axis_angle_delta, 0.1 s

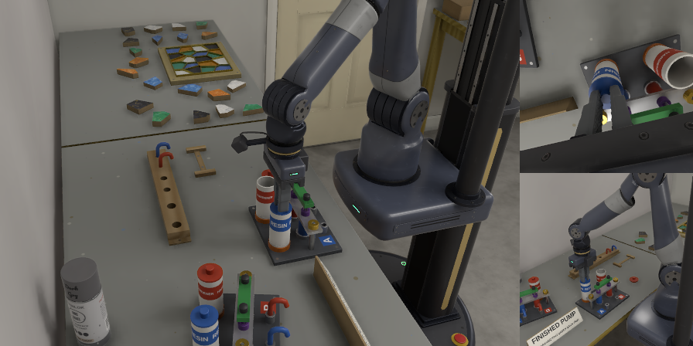R 389 156 126, 0 1 -100, 0 -100 -1, 13. Base. Camera 702 975 808, -25 -78 -57, -96 30 2

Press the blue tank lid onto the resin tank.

position: 0.0 0.0 -0.3; rotation: -0.29 0.96 -0.03 0.5; gripper: 0.7
base: 0.0 0.0 0.0
